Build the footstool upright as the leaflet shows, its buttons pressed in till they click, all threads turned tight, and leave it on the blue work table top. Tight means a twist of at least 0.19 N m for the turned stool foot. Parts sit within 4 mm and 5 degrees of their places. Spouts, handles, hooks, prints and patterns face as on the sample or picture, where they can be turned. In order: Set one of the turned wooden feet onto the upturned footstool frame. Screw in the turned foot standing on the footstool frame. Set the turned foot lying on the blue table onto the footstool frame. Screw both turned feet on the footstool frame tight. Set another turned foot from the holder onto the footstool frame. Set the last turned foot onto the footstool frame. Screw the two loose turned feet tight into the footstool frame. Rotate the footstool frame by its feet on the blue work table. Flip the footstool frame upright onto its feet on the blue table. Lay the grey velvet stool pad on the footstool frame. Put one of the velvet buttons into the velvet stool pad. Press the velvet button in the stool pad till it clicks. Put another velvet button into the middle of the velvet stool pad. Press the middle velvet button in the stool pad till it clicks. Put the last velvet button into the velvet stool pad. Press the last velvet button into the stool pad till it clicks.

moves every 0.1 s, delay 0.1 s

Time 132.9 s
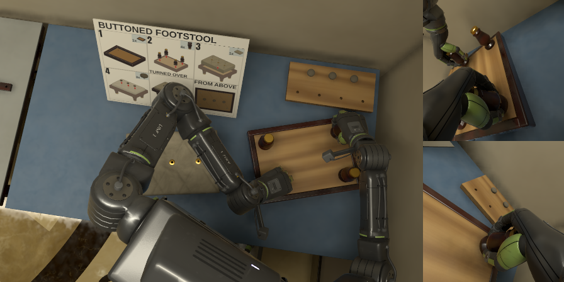C580 R595796311504600504488496599025t516527623i521565624m504569624r488564622l473566610e596757209 L546797267503600509405506468026t515473624i520434625m504432625r488438622l473436609e474746316

hold
R499497499 L499499499
hold
hold
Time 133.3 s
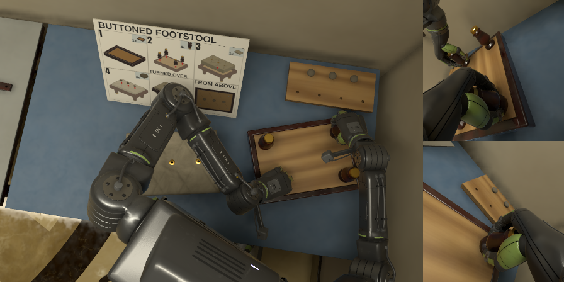C580 R595797310504600504488496599026t516527624i521565624m504569624r488563622l473565610e596757209 L546797267504599509405507468026t515473624i520434625m504431625r488438622l473436609e474746316

L498499499
hold
hold
R500498500
R500499500499500500500
